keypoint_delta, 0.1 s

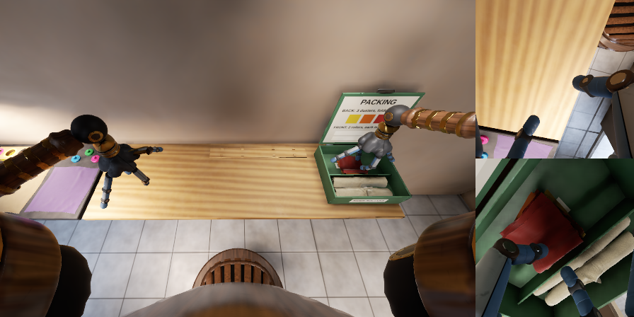R 618 775 496, 1 99 -12, 0 -12 -99, 35, tips 0 -27 179, 146 0 158, 0 27 179, -145 0 158. L -414 664 354, 1 100 0, 87 0 -50, 79, tips 0 50 179, 146 0 157, 0 -49 179, -146 0 157. Base. Head 0 56. Camera 872, 0 83 56, 100 0 0

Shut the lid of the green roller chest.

R501488488497499512497502503t500499500i499500500m500502500r500500500 L500500500504500497496500502t500500500i500500500m500500500r501500500 B500500500
